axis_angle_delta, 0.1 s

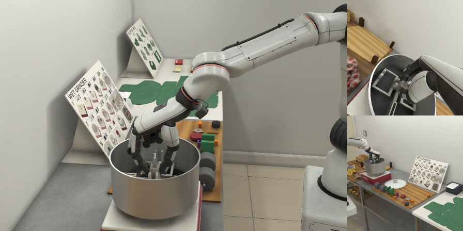R 581 353 985, 0 0 -100, 98 20 0, 21, tips 21 44 176, 34 87 177, 9 87 177, -14 61 80, -31 59 73. Base. Camera 266 1207 1541, 27 -87 -41, -95 -30 1

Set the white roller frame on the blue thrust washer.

position: 0.1 0.0 -0.1; gripper: 2.4; thumb: 0.0 -0.2 0.0; index: 0.0 0.2 0.0; middle: 0.0 0.2 0.0; ring: -0.1 0.0 -0.1; little: 0.1 0.0 0.1
base: 0.0 0.0 0.0
